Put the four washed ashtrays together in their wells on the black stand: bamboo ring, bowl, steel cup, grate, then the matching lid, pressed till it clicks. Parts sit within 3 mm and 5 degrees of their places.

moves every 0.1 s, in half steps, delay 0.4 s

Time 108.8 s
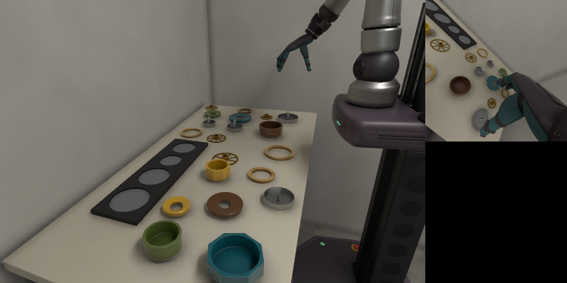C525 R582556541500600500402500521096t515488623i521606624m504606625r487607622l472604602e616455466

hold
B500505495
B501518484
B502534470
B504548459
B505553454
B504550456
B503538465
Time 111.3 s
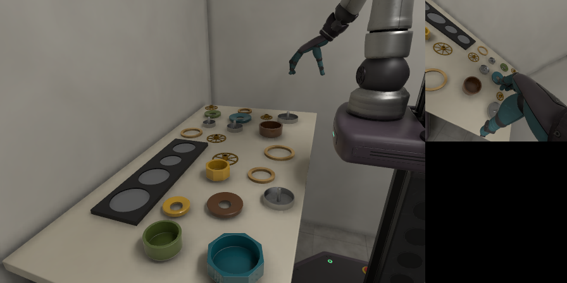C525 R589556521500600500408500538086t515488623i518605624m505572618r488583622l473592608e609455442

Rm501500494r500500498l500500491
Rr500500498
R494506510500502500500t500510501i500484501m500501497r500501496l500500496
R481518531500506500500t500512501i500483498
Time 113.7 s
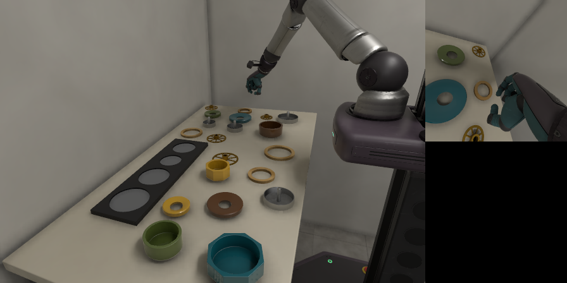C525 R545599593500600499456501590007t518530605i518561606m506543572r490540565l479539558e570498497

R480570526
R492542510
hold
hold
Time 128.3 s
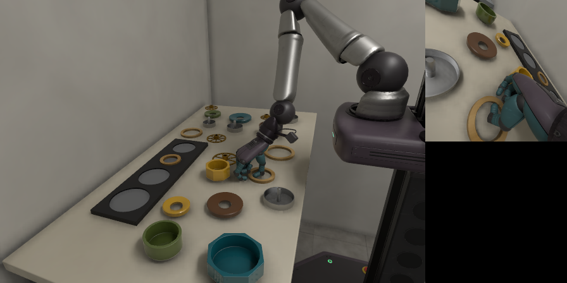C525 R524623438500600500405500469006t518532607i518562608m507543574r490540566l478539560e565497493

Rt500503500i501495500
Rt500500499i500499499
Rt500503498i500497498m500500498r500501498l501501498
Rt500504497i500497497m500500497r500500497
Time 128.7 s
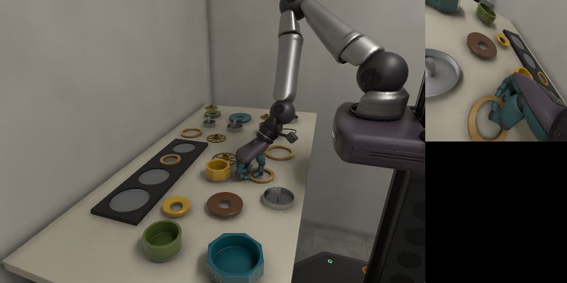C525 R524623438500600500405500469001t518533607i518557608m507543574r490540566l478539560e566497493

R502498500t500505498i501495498m500500497l501501497
R502494500m500500497r500500497
R502486500m500500497r500500497l500500498
R502476500i501495497m500500497r500500497l500500498
R502470500m500500497r500500497l500500498
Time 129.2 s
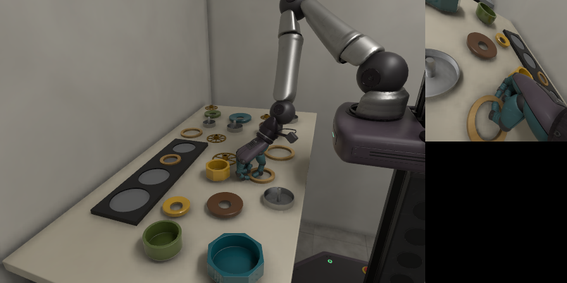C525 R524623438500600500405500469001t518534606i519556608m507543572r490540564l479539558e566497493

R502468500
R502470500m500500497r500501497l500501498
hold
R502488500m500500497l500501498
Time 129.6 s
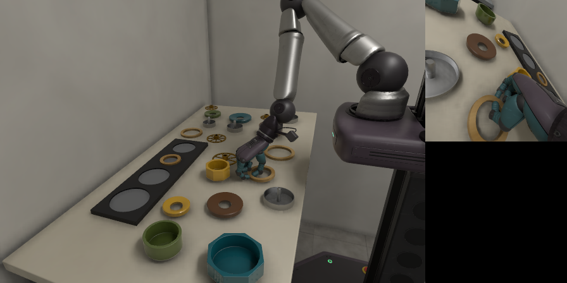C525 R524621437500600500405500469000t518534606i519556608m507543568r490540561l479540555e567493491

hold
Rm500501498r499501499l500501498
hold
hold
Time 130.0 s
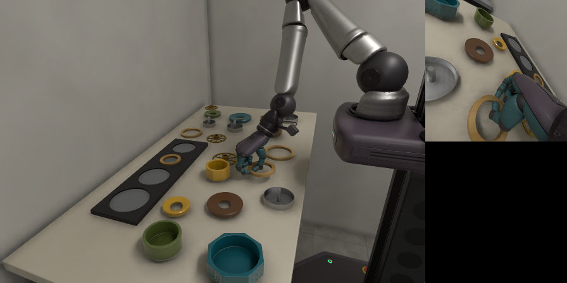C525 R524617437500600500405500469000t518534606i519556608m507543565r490541558l478541553e569489489

R490476509t501504498m500501499r500501499
R477454522500504502500
R448442546500508502500
R424448568500514502500
R402464586499518504500
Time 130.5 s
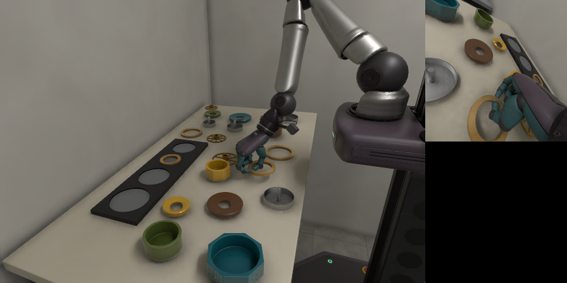C525 R524616438500600500405500469001t518534606i519556608m507544563r490542557l478542551e570489489

R390480595499524504500
R387492600500526506500
R385500601501530506500
R387502600501532506500
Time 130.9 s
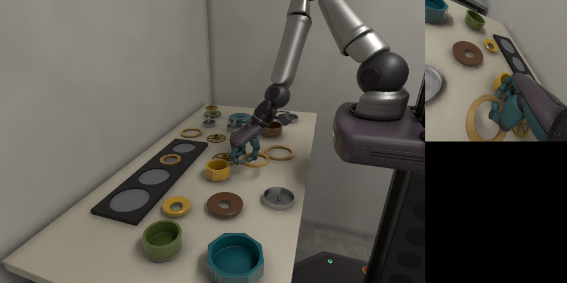C525 R516609445499600500404499473001t518534606i519556608m507545562r490542556l478542551e575481485

R387504600501532506500
R385504601501532506500
R385506601501532506500
R385508601501530506500
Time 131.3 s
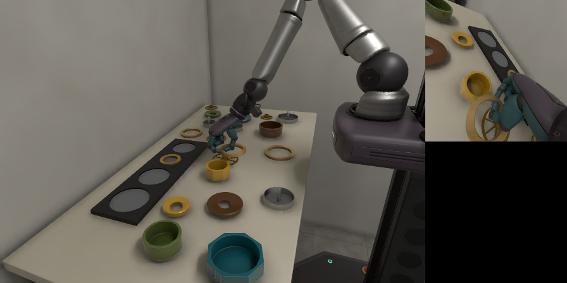C525 R495608462497600500401497490001t518534606i519556608m507545562r490542556l478542551e570484485

R386510598501528506500
R390518595501524506500
R398526587501520506500
R418536570501514504500
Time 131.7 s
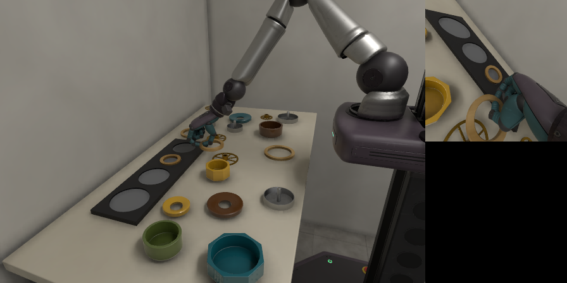C525 R479609476494600501400494505001t518534606i519556608m507545562r490542556l478542551e561488482

R445540551501510504500
R470532528
hold
hold
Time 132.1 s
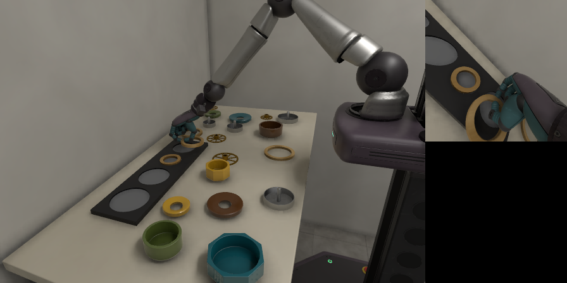C525 R462612491492600502402492517001t518534606i519556608m507545562r490542556l478542551e550497479

hold
hold
R503504503
R503508505
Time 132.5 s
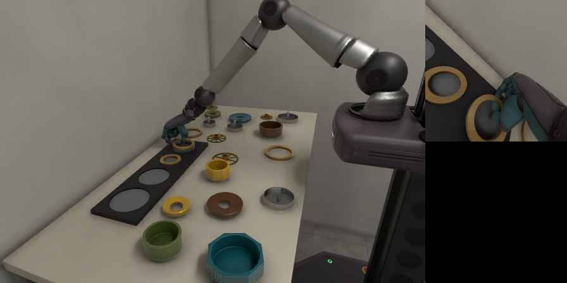C525 R456617495491600503403491520001t518534606i519556608m507545562r490542556l478542551e547502480

R503512505
R502512501
R502510500
hold
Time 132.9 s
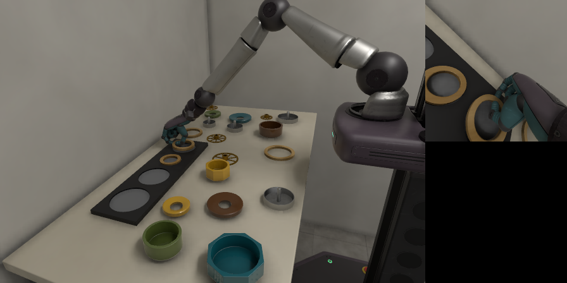C525 R456617496491600503403491520001t518534606i519556608m507545562r490542556l478542551e547503480

hold
hold
hold
Rt500502499i501497498
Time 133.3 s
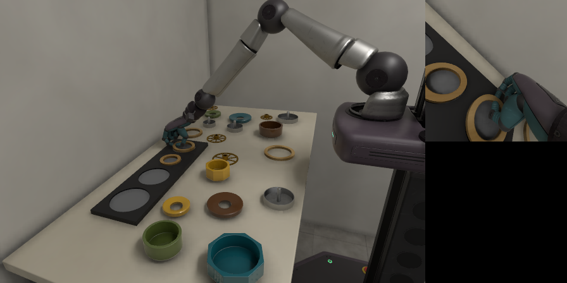C525 R456619496491600503403491520001t518534606i519556608m507545562r490542556l478542551e547505481

Rt501500500i500499500
Rt500498500i500502500
Rt500495502i499504500
Rt499493501i499509500m500499503r500499502l500499501
Rm500499506r500497503l501497503
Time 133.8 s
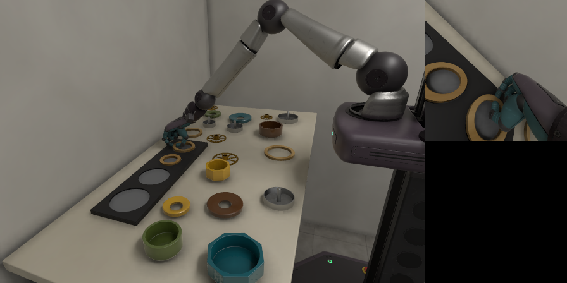C525 R456619496491600503403491520002t519534606i519556608m507545562r490542556l478542551e547505481

Rt499499499i499504500r500498506l501498505
Rm500500506r500499504
Rt500502499m500500506r500500503l500500502
R502496500r500500502l500501503
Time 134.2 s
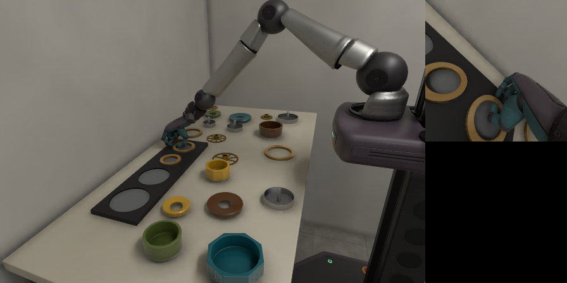C525 R456619496491600503403491520011t518528607i518564608m507544565r490541558l478540552e547505481

R501488504t500501500m500500503r500500502
R501474506r500500502l500500503
R502464526500504500500t500499500i500501499r500500502
R505466554500508498500r500500502
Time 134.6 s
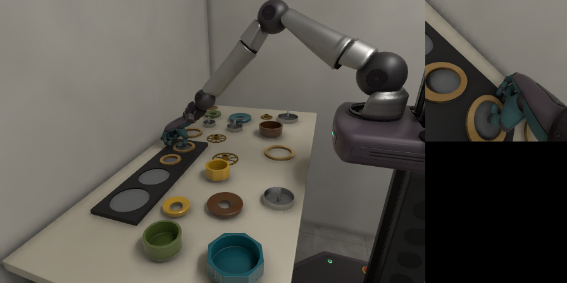C525 R456619496491600503403491520010t518529606i517565608m507544572r490540562l478539556e547505481

R509476586499512494500i500501500r500500502
R511488613496518493500l501500501
R513494629496522493500e483524498
R515500634496526491500m499500501e477536499
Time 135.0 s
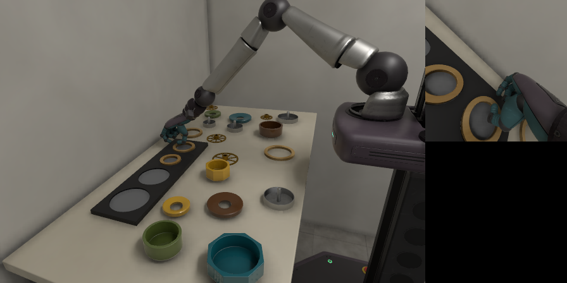C525 R456615499491600503403491522011t518529606i517565607m507544574r490540565l478539559e548502480

R514504632496526493500e473544498
R513506627498522492500e477554506
R512514608499518494500
R508522582499512496500
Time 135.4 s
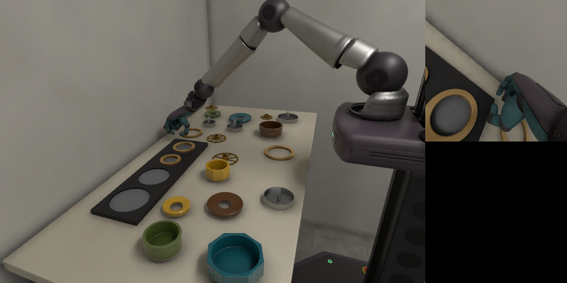C525 R458614518496600501405496532011t518528606i517566608m506544574r490540566l479539560e546505481

R507522554500508498500
hold
R503506512
hold
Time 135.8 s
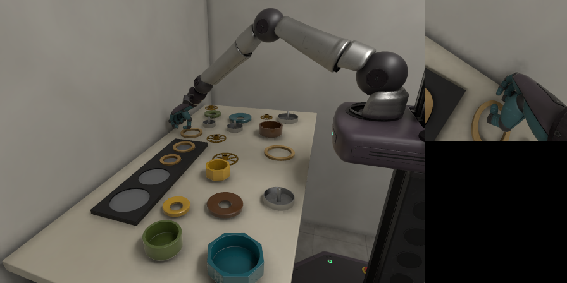C525 R460617537500600500410500543011t518528606i518566608m506544574r490540566l479539560e543513482

hold
hold
R502510500
R502520500
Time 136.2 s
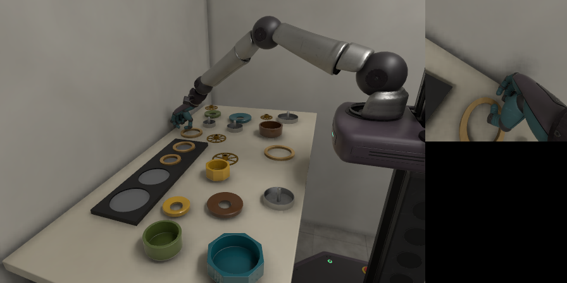C525 R460619539500600500410500544011t518528606i518566608m506544574r490540566l479539560e543516484

R502526500
R502522500
R504516499
R504508499
hold
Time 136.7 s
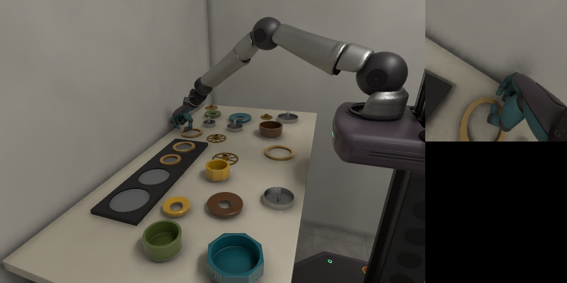C525 R460621539500600500410500544011t518528606i518566608m506544574r490540566l479539560e543518484

Rt500505500i501495500
hold
Ri501495500
Ri500495500
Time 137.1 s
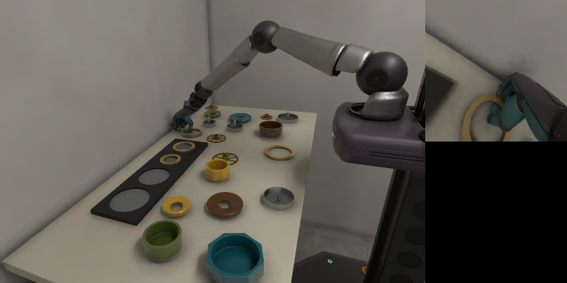C525 R461623539500600500410500544011t518528606i518566608m506544574r490540566l479539560e543520485

Rt500501500i500495500
Rt500501500i500495500
Rt500503500i501495500
Rt500499500i500499499
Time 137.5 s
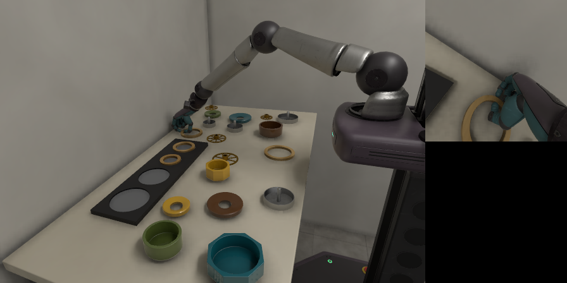C525 R461623539500600500410500544004t518533606i519561608m506544574r490540566l479539560e543520485

Rt500502498i500497497m500500498r500500499l500500499
Rt500504497i500496496m501500497r500500497l500500497
R502498500i501496498
R502492500m500500497r500500497
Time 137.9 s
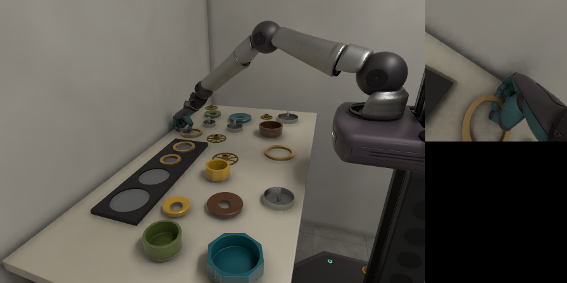C525 R461623539500600500410500544001t518534607i519556609m506544574r490540566l479539560e543520485

R502486500i501495498m500500497r500500497l501501498
R502474500m500500497l501501498
R502468500m500500497r500500497l501501498
R502466500m500500497r500500497l500500498
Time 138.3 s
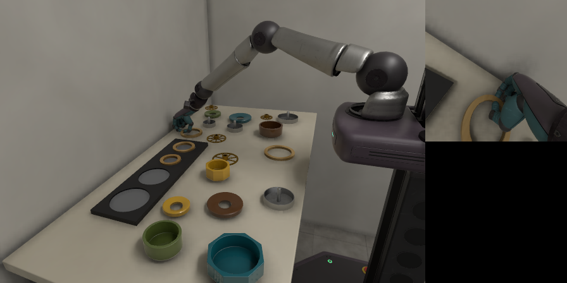C525 R461623539500600500410500544001t518534606i519557608m507544571r490540563l479540557e543520485

R502470500
R500478500m500500497r500501497l500500498
hold
R501494498
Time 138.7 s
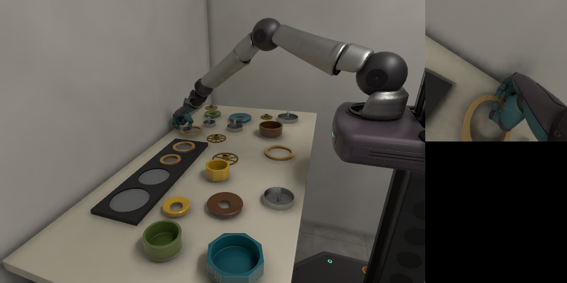C525 R461619539500600500410500544001t518534606i519556608m506544567r490540560l479541554e543517484

Rm500501498r499501499l500501498
hold
hold
Rr500502499
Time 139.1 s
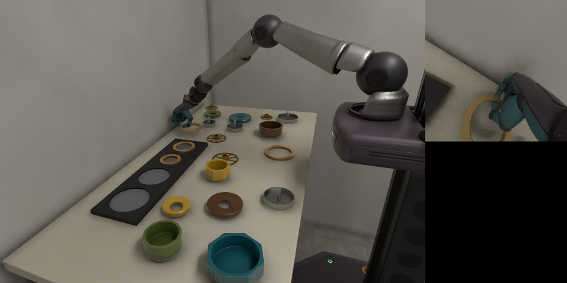C525 R460617539500600500410500544001t518534606i519556608m506544564r490541557l479541552e543515484

hold
R498496484
R489490457500498500500
R480486420500496500500
R470486386500494502500
R466490362500492502500
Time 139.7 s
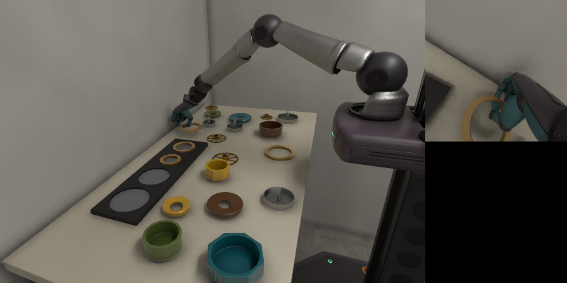C525 R461616539500600500410500544001t518534606i519556608m506545563r490543556l478542551e543515483

R461492351500490502500
R462494347500488502500
R462496347500486502500
R462496347501486504500
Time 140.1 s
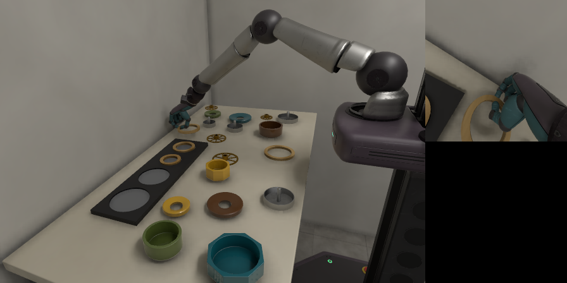C525 R456615525499600500409499542001t518534606i519556608m506545563r490543556l478542551e541509476

R461498345501486504500
R460496345501486504500
R461498345500486502500
R462496347500486502500
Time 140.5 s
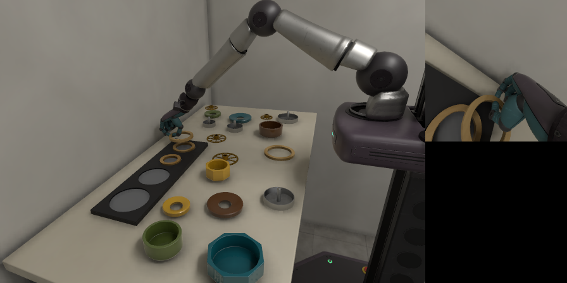C525 R451614504498600501407498536001t518534606i519556608m506545563r490543556l478542551e537504465

R462498347500486502500
R460498349500488502500
R461504353500490502500
R468508370500492502500
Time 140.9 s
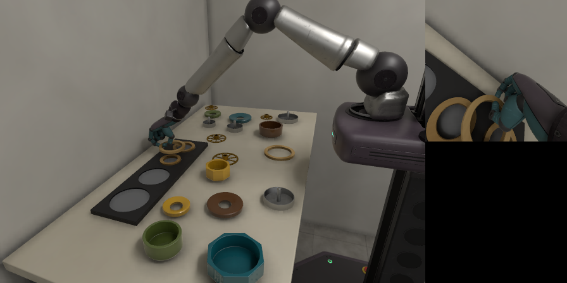C525 R443614477497600501404496528001t518534606i519556608m506545563r490543556l478542551e533502451

R474516395500494502500
R485518430
R493512463500498502500
R498506484
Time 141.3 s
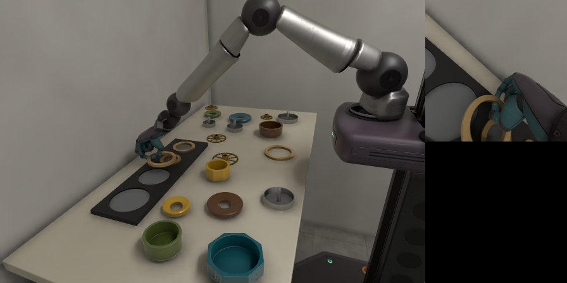C525 R437615454496600501403495522001t518534606i519556608m506545563r490543556l478542551e529504434

hold
hold
hold
R502502501
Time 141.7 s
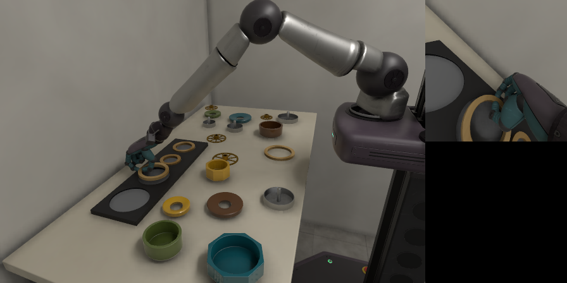C525 R435617445495600501402495521001t518534606i519556608m506545563r490543556l478542551e528506427

R502508501
R502512501
R502512501
R502508501
hold
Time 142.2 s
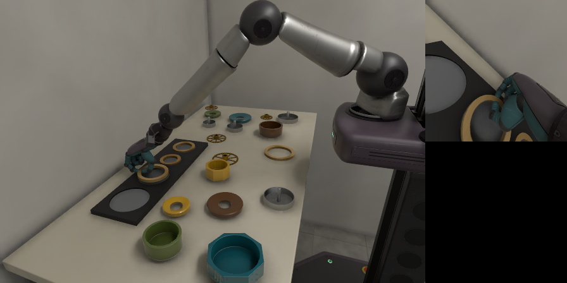C525 R435618445495600501402494521001t518534606i519556608m506545563r490543556l478542551e528507427

hold
hold
hold
Rt501504498
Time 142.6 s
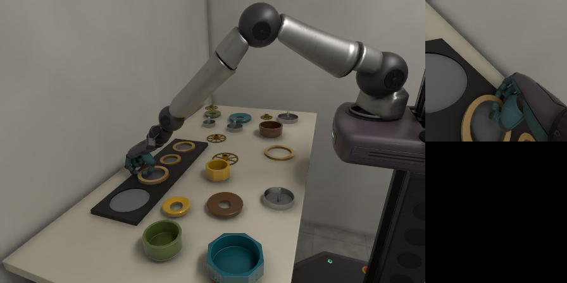C525 R435620445495600501402494521001t518534606i519556608m506545563r490543556l478542551e527508427

R504500501
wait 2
Rt501503499i501497499
Rt500501500i500499500
Rt500499500i500501500
Rt500496500i499503500
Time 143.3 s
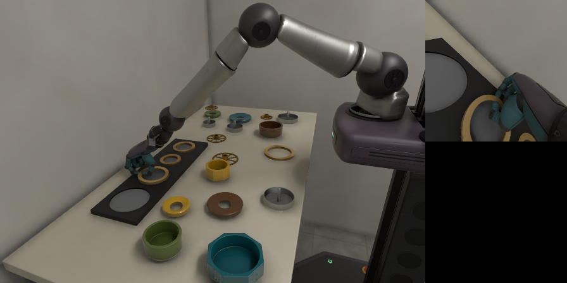C525 R435620445495600501402494521001t518534606i519556608m506545563r490543556l478542551e527508427

R502498501t500495500i499506500
R502498501t500493501i499509500m500499505r500498504l500499504
Rt500498500i499509500m500499506r500499504l500499503
Ri499507500m500500506r500498507l501498506
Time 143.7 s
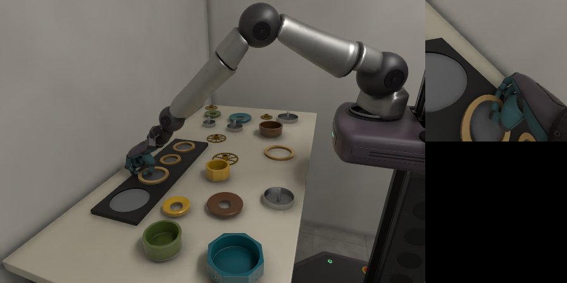C525 R435620445495600501402494521003t518533606i519557607m506545563r490543556l478542551e527508427

Ri500501501m500500506l500500503
Ri500498501m500499505r500500504l500500503
R502492501m500499504r500500502l500500502
R507474502i500498500r500500502
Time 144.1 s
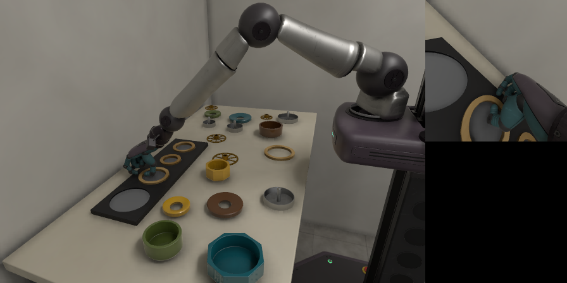C525 R435620445495600501402495521012t518528606i518567607m506544568r490541560l478540554e527508427

R516452504
R541438515i500500499r500500501l501500501
R572436525i500501500
R604452536500502498500
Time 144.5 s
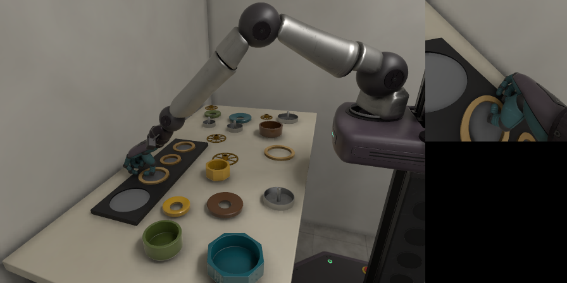C525 R435618445495600501402495521010t518529606i518565608m507543574r490541565l478540558e528507427

R624470543l500499501
R635488545
R639498546
R641504545500500498500e560450601
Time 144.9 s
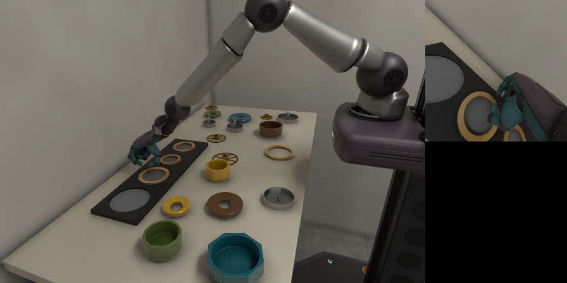C525 R446609449495600501402495521010t518529606i518566608m506543574r490541566l479540559e534496431

R641506543499500496500e562458600
R641508543
R641508545499502496500
R641510545
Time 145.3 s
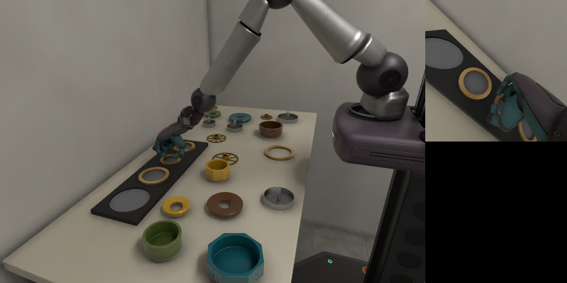C525 R464609455495600501403495522010t518529606i518566608m506543574r490541566l479539560e543485445

R641508545
R641510545499502496500
R641508545
R641510545
